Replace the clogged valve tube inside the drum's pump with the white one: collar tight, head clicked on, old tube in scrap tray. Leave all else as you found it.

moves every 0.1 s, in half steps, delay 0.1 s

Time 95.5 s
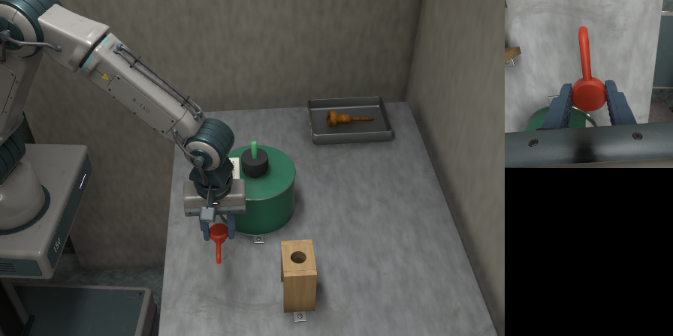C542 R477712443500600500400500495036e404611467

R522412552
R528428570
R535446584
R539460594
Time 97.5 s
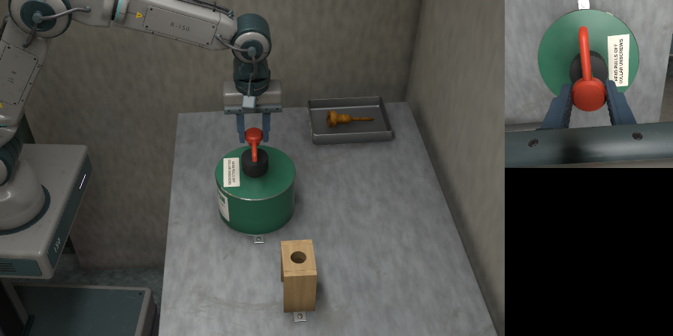C542 R495696485500600500400500496036e410614480

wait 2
R500510500
hold
R500514500
R500522500
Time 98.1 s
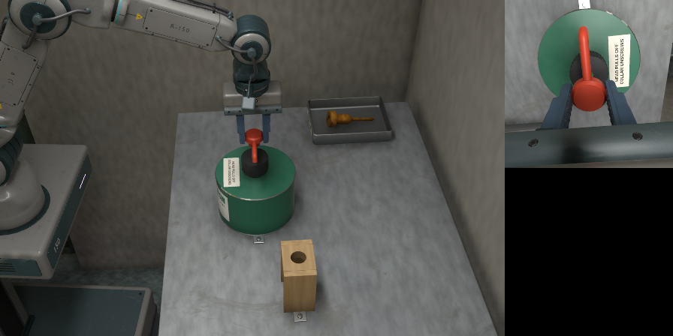C542 R495696485500600500400500496036e410614480

R500528500
R500532500
R500534500
hold
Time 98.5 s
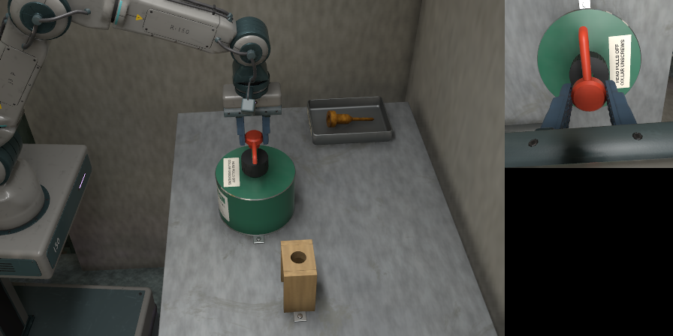C542 R495697485501600500400501496036e410614480

hold
R500536500
R500540500
hold
hold
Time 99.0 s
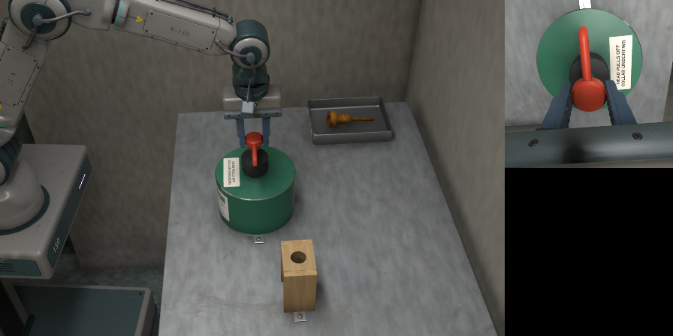C542 R495699485501600500400501496036e411614480

R500522500
R500514500
R500504500
R500496500
R500494500
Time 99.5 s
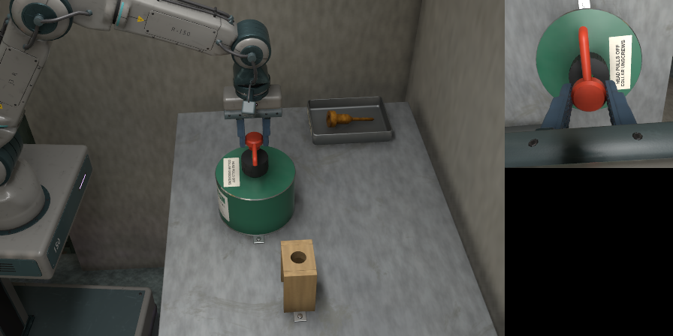C542 R495698485500600500400500496036e411614480

hold
hold
R500496500500500500526
hold
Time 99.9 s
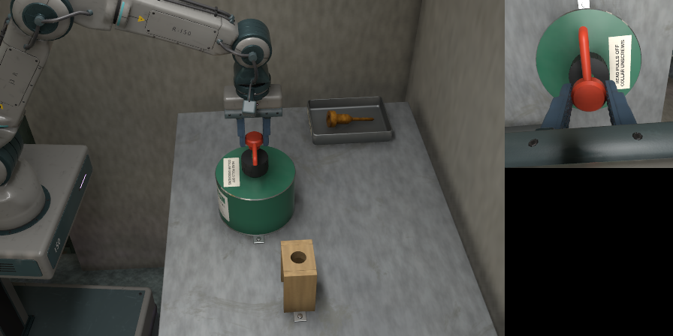C542 R495698485500600500400500496042e411614480

hold
hold
R500486500500500500506
R500460500
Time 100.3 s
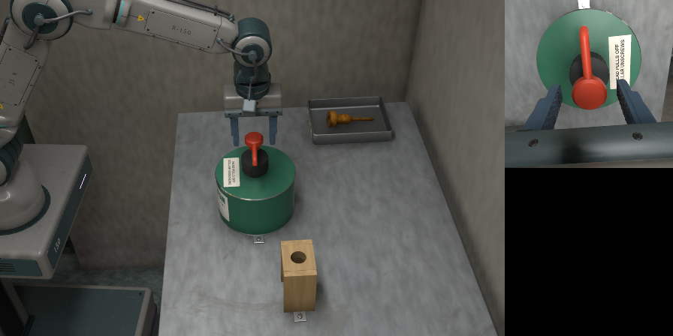C542 R495697485500600500400500496068e410614480

R500434500500500500508
R500418500
R500420500500500500504
R500432500
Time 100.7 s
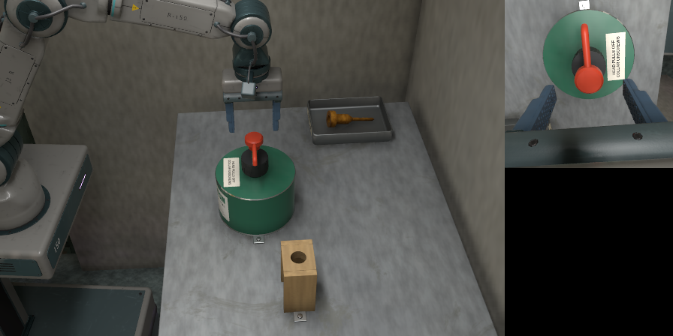C542 R495682485500600500400500496080e408612480

R499458498
R499482498
R500496500
R500500500
